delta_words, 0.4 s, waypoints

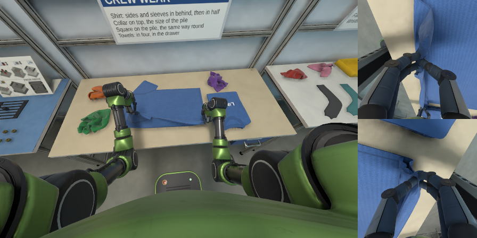R 194 770 423, 2 98 -18, 43 -17 -89, 0, tips 0 -7 146, 12 9 147, -12 8 147. L -299 670 434, 3 98 -19, 17 19 97, 0, tips 0 9 145, 12 -2 147, -12 -1 145. Base. Head -6 60. Camera 1639, 0 87 49, 100 0 0

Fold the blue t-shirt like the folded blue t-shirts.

R left 1 down 2 away 10 tipnear 6t500536474i500473485m500471483 L left 2 down 14 away 29 tipnear 6t500468479i500527483m500522486 B500500500 E499500
